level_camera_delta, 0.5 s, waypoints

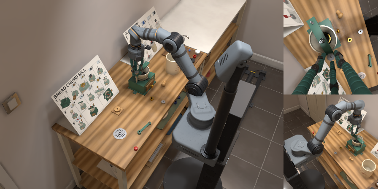R -33 1245 1335, 0 100 0, 96 0 -29, 36. Base. Camera 1423, 0 74 67, 100 0 0

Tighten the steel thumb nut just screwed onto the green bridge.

R500500500500427500480 B500500500
